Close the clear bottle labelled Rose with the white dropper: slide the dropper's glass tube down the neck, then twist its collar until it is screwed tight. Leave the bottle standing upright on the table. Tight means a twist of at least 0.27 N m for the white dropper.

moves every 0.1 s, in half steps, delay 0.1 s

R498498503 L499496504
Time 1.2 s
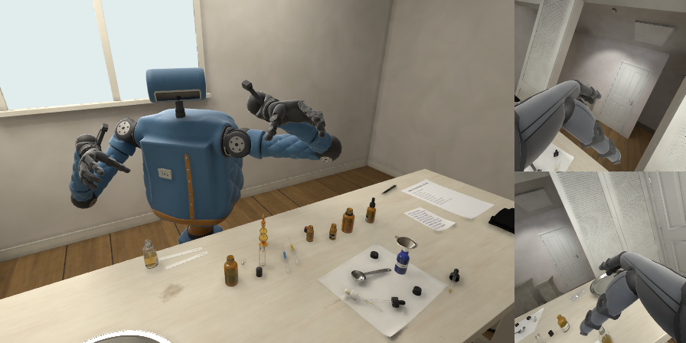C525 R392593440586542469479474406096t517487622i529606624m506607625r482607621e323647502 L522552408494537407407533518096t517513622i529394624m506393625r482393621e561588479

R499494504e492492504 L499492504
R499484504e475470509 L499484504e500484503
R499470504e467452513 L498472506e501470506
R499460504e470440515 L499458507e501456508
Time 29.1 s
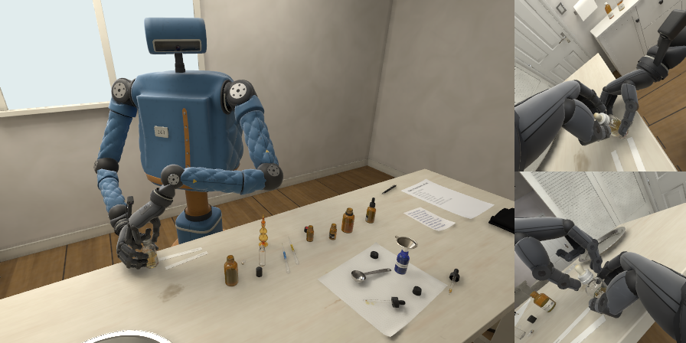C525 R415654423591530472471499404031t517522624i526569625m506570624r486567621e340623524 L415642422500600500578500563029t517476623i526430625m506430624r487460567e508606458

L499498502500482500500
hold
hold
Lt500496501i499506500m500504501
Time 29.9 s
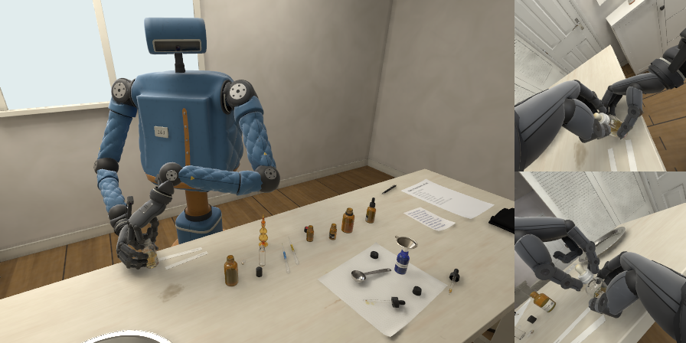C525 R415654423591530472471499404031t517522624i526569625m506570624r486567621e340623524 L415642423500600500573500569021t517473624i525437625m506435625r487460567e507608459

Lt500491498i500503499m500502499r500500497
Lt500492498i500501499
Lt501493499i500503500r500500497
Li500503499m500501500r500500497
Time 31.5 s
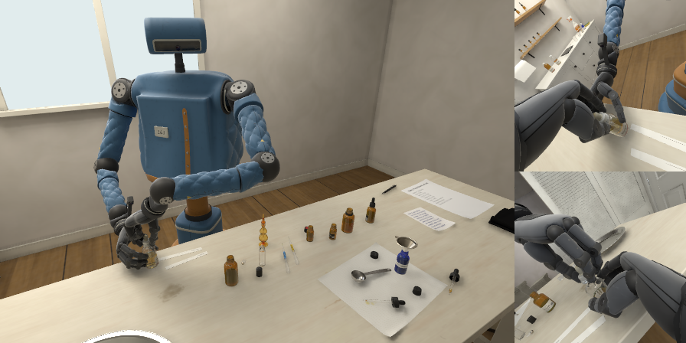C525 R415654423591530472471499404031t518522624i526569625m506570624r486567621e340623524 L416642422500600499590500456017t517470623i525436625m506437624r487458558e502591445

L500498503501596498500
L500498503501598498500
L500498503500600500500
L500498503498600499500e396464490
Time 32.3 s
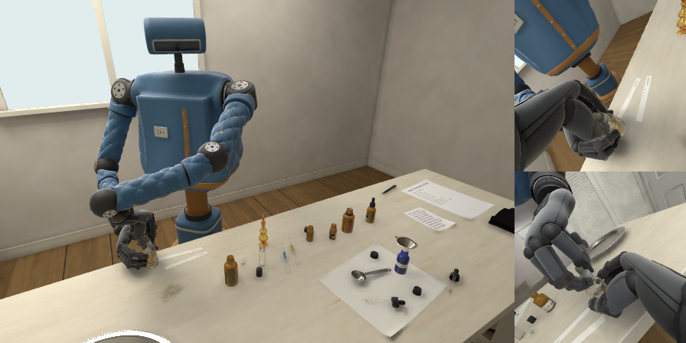C525 R415654423591530472471499404031t518522624i526569625m506570624r486567621e340623524 L415642422500600500476500403018t517470623i525436625m506437624r487458558e466581441

Lt500501500i500499500m500499500
Lt500501500
Lt500502500i500498500m500498500
Lt500502500i500498500m500497500
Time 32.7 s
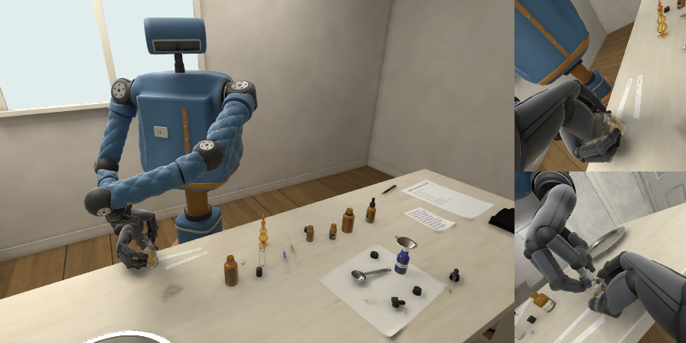C525 R415654423591530472471499404031t518522624i526569625m506570624r486567621e340623524 L416642422500600500472500404021t517472624i525434625m506435624r487458558e465580441

Lt500504500i500496500m500496500
Lm500496500
Li500497500r500501502
Lr500501505
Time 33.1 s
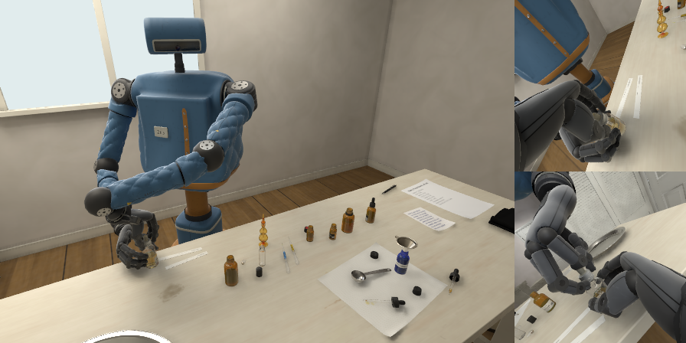C525 R414654423591530472471499404031t518522624i526569625m506570624r486567621e340623524 L416643422500600500472500404028t517476624i526431625m506431624r487458558e465580441

Lr500501506
L502496504500484500500r500501506
L502496504500462500500
L503498502499438502500
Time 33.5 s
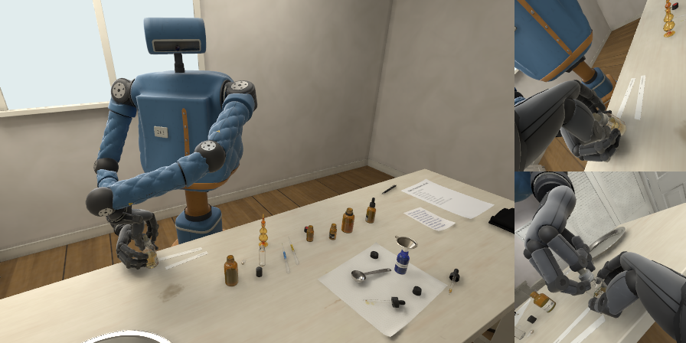C525 R414654423591530472471499404031t518522624i526569625m506570624r486567621e340623524 L415642422501600500485500401029t517476624i526430625m506431624r487460565e468581441

L502498501499416502500r500500501e576520494
L500498503500404500500
L500498503502402501500
L500498503500402503500
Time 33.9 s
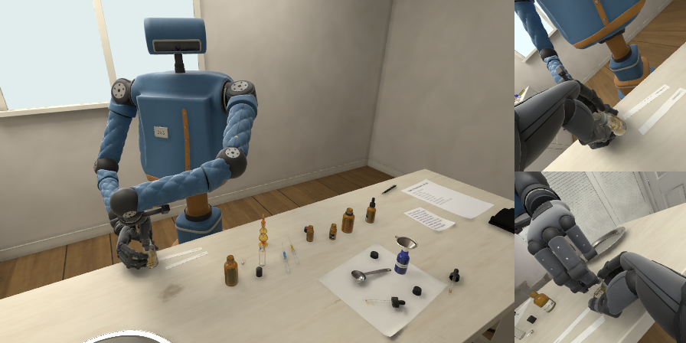C525 R414654423591530472471499404031t518522624i526569625m506570624r486567621e340623524 L415643422501600500552499415029t517476624i526430625m506431624r487460566e487587441

Rt501530491 L500498503499404502500e595518518
L500496503499406502500
L499498502499410502500
L498498503500412503500e554528532
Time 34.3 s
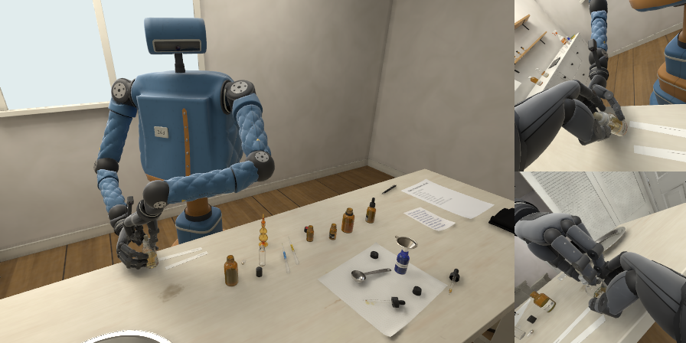C525 R415654423591530472471499404031t517522624i526569625m506570624r486567621e340623524 L415643422501600499595499470029t517476624i526430625m506431624r487460566e505590445

L499498504500412503500e533558549
L498498503499412502500e509584566
L499498502499410502500e491582564
L500498500500414500500
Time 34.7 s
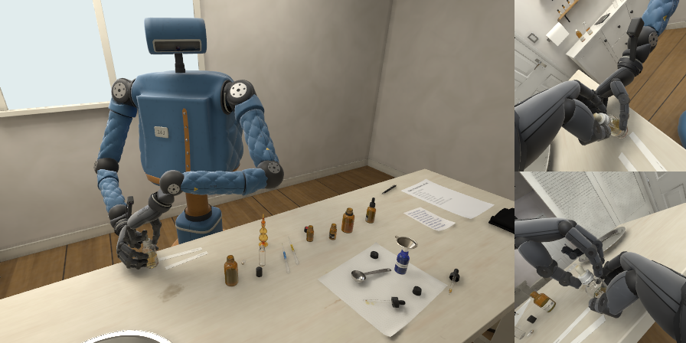C525 R415654423591530472471499404031t517522624i526569625m506570624r486567621e340623524 L415643423500600500593500537029t517476624i526430625m506431624r487460566e509605458

L500498500498430499500
L499496502498452499500
L499498502498478499500
hold
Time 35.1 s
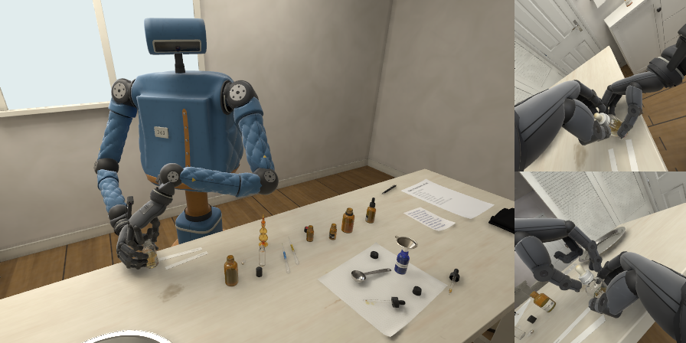C525 R415654423591530472471499404031t517522624i526569625m506570624r486567621e340623524 L415642422500600500573500569029t517476624i526430625m506431624r487460566e506611462

L500498503500500500500
Lt500495500i499506499m500504500
hold
Lt500495500i499506500m500504500
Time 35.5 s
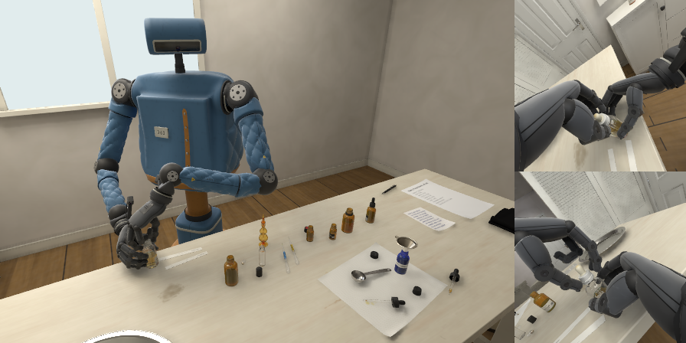C525 R415654423591530472471499404031t517522624i526569625m506570624r486567621e340623524 L415642422500600500573500569024t517474624i525434624m506433624r487460566e506611462

Lt500501500i500504500m500505500
Li500503500
Lt500496499i500501500m500500499
Lt501493499m500499500r500500498
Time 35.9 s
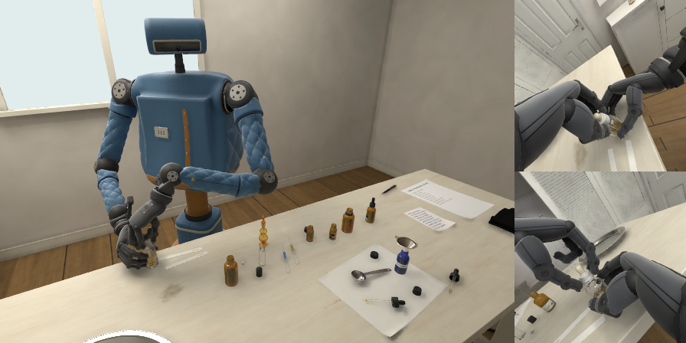C525 R415654423591530472471499404031t517522624i526569625m506570624r486567621e340623524 L415642422500600500573500569020t517474624i525437625m506438624r487460566e506611462

Lt500494499r500500497
Li500502499
Lr500500497
Lr500499498
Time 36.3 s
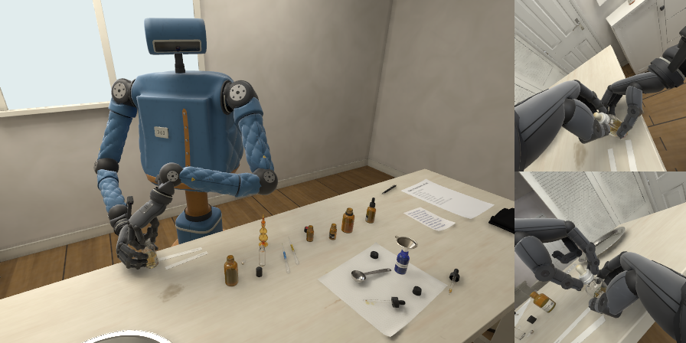C525 R414654423591530472471499404031t517522624i526569625m506570624r486567621e340623524 L415642422500600500573500569019t517472624i525437625m506436624r487460563e506611462

Lr500499498
hold
L500498500500508500500
L500498500500526500500
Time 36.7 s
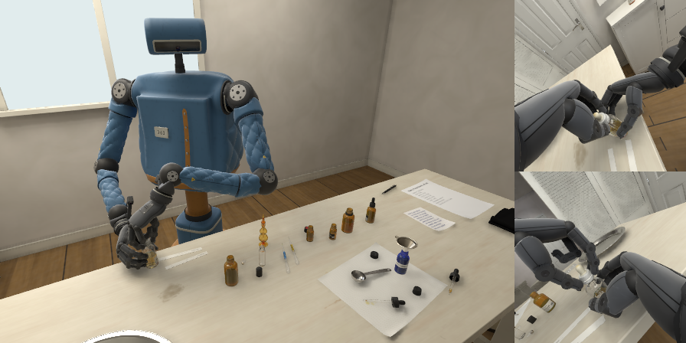C525 R414654423591530472471499404031t517522624i526569625m506570624r486567621e340623524 L415642422500600500574500567019t517472624i525437624m506436624r487459561e506611462

L500500500500550500500
L500500503500574500500t501495499i500503499m500501499
L502498501500586500500t501494499r500500499
L502498501500590500500t501493498m500502499r500499498
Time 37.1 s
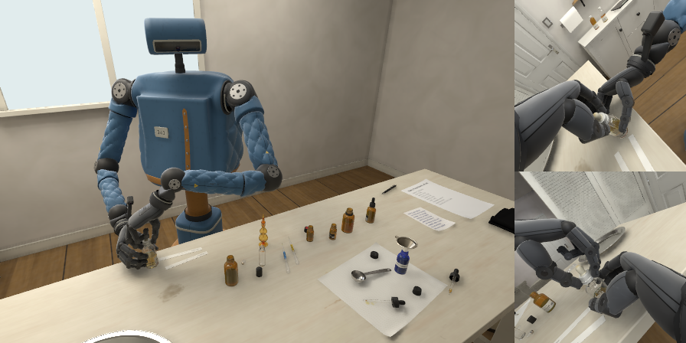C525 R415654423591530472471499404031t517522624i526569625m506570624r486567621e340623524 L415643423501600500598500522019t517472624i525437624m506437624r487459561e509603455

L502498501500590500500t500494499i500504499
L499498502500592500500r500499498
L500498503501596498500
L500498503501598498500
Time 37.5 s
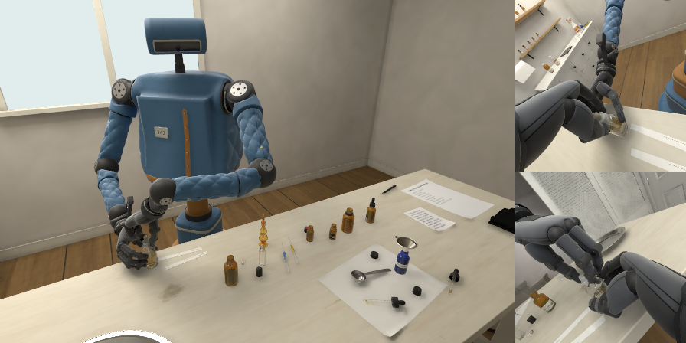C525 R415654423591530472471499404031t517522624i526569625m506570624r486567621e340624524 L416643422501600499589499454018t517471624i525436624m506437623r487458559e500596447

L502498501500600500500
L502498501500600500500
L500498503501598498500
L500498503501598498500e400452485
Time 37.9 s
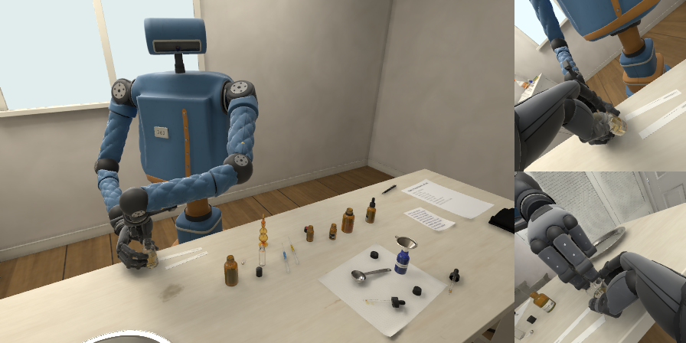C525 R415654423591530472471499404031t517522624i526569625m506570624r486567621e340624524 L416643422500600500533500406018t517471624i525436624m506437624r487458559e480589442

L502498501500594497500e410442488
L503498500498576499500
L503498500498554499500t500496499i500504499e452472500
L502498501498530499500t500499500i500502500
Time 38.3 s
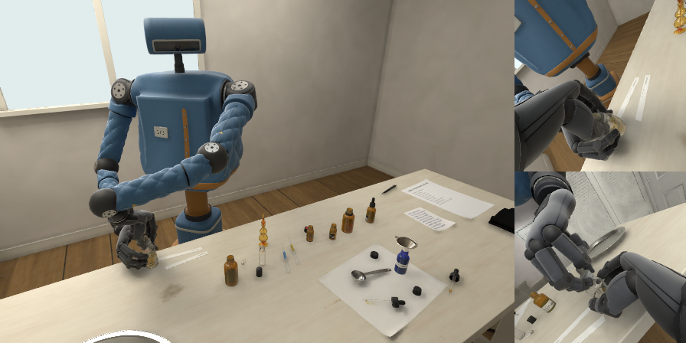C525 R415654423591530472471499404031t517522624i526569625m506570624r486567621e340623524 L416643422500600500476500403018t517471624i525436625m506437623r487458559e466580441

Lt500501500i500499500m500499500
Lt500502500i500499500m500498500
Rt503530491 Lt500503500i500498500m500497500
Lt500503500i500498500m500497500
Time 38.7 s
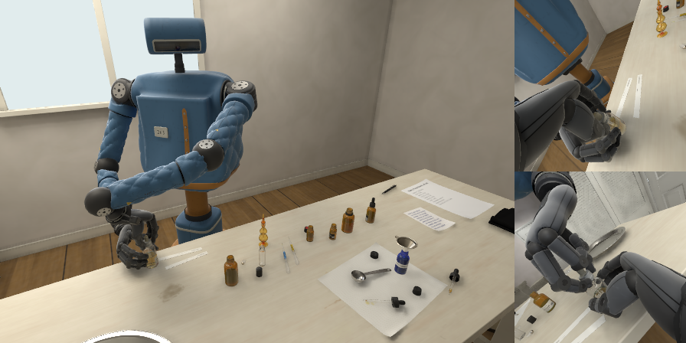C525 R415654423591530472471499404031t517522624i526569625m506570624r486567621e340623524 L415643422500600499471499404022t517472624i525433625m506435624r487458559e465580441

Lt500504500i500497500m500496500
hold
hold
Lr500501503
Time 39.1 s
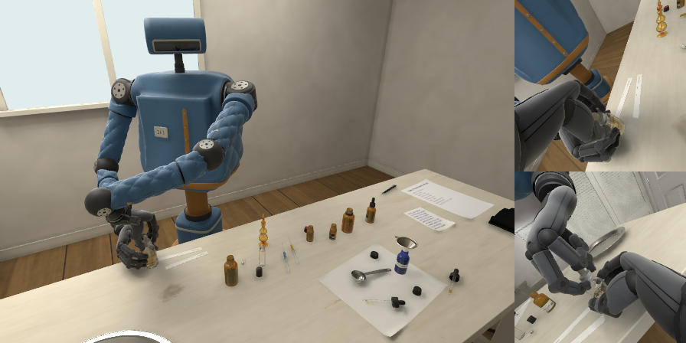C525 R414654423591530472471499404031t518522624i526569625m506570624r486567621e340623524 L416643422500600499471499404028t517476624i526431625m506432624r487458559e465580441

L500496503500496500500m500500501r500501505
L502496504500480500500m500499501r500501505
L502498504500462500500r500501505
L500498503502438501500
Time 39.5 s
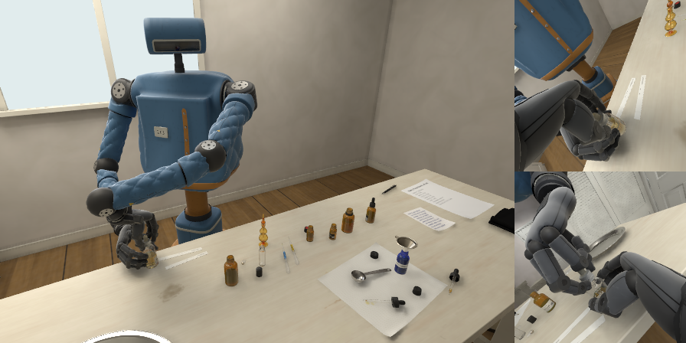C525 R414654423591530472471499404031t518522624i526569625m506570624r486567621e340623524 L415643422501600499486499401029t517476624i526431625m506431624r487459564e468581440

L500498503500418500500e572518495
L503498502499410502500r500500501
L503498502500412503500
L500498503500428503500r500500501
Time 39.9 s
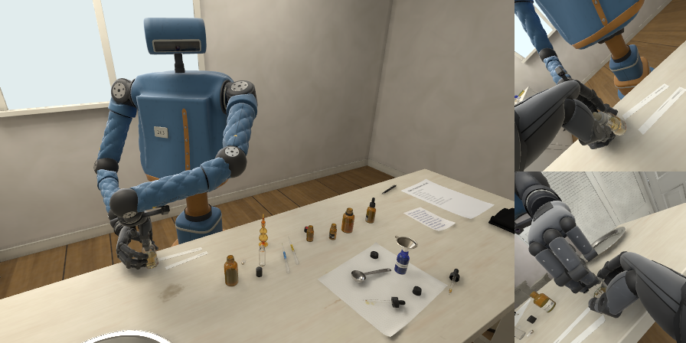C525 R415654423591530472471499404031t518522624i526569625m506570624r486567621e340623524 L416643422501600499549499413029t517476624i526431625m506431625r487460566e486586440

L500496503500450500500
L500496503500474500500
hold
hold
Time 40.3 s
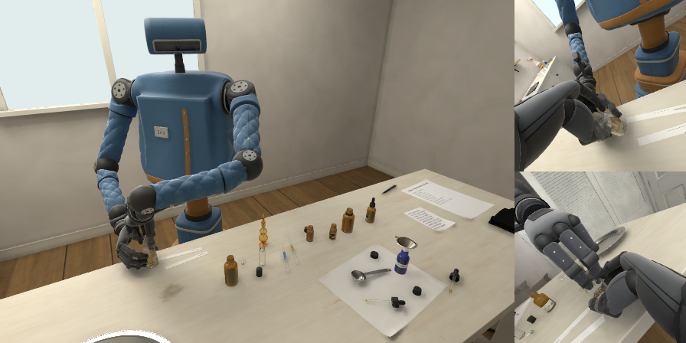C525 R415654423591530472471499404031t518522624i526569625m506570624r486567621e340623524 L416643422501600500569499427029t517476624i526431625m506431625r487460567e493588442

L499498502t500497500i500504500m500503500
Lt500495500i499506500m500505500
Lm500505500
Lt500496500i499505500m500505500
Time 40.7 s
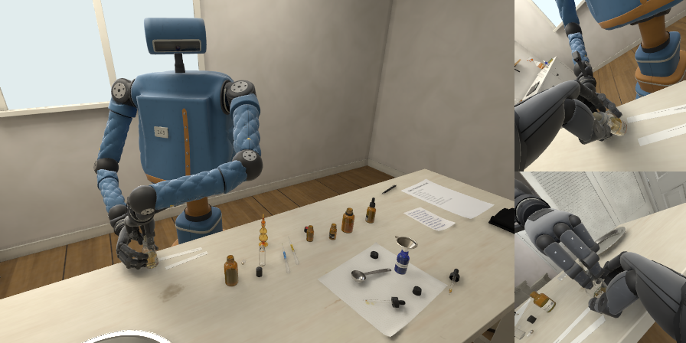C525 R415654423591530472471499404031t518522624i526569625m506570624r486567621e340623524 L415643422501600500568499427021t517472624i525435625m506435625r487460567e493588442

Lt500496500i500501499m500504500
Lt500498500i500503499m500501500
Lt500495499i500505499m500501499r500500497
Lt500497499m500500499
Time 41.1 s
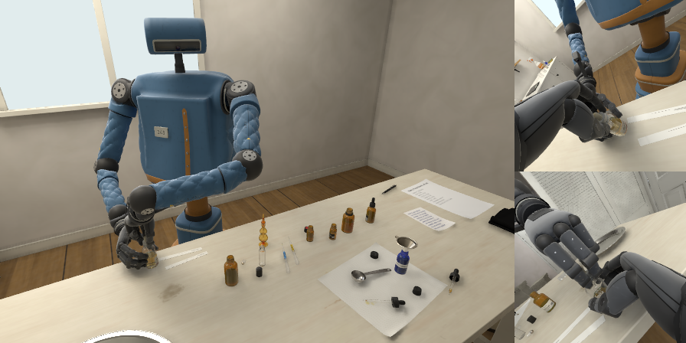C525 R415654423591530472471499404031t518522624i526569625m506570624r486567621e340623524 L415643422501600500568499427019t517471624i525435625m506437625r487460566e493588442

Lt500495499i499506499m500502499r500500497
Lr500500497
Lr500500497
hold
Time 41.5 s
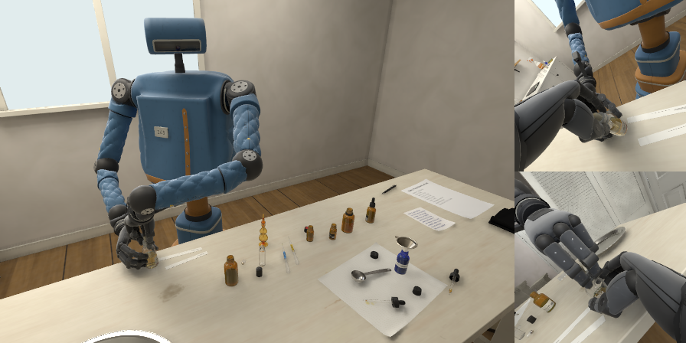C525 R415654423591530472471499404031t518522624i526569625m506570624r486567621e340623524 L415643422501600500568499427018t517471624i525436625m506437624r487459562e493588442

hold
L500498503t501490497i499507498m500503499r500499499
L501498506t502484495i499510497m500506498r500499499
Lt502480494i499512496m500508497r500499498
Lr500499497
